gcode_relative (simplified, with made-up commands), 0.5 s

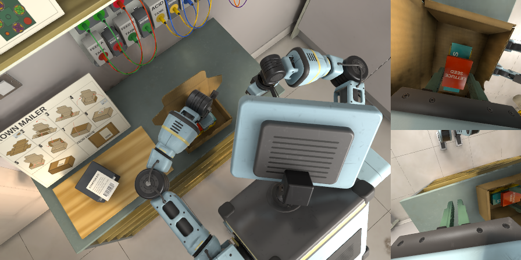R 454 -214 116, 0 18 -98, 4 98 18, 10. L 530 -4 60, 0 0 -100, -100 4 0, 53. Base. Camera 219 204 1165, 26 -15 -95, -61 -79 -4

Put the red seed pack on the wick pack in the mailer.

T2 G91 G1 X0.4 Y0.2 Z-1.3 A0.0 B0.0 C0.0 S73.5
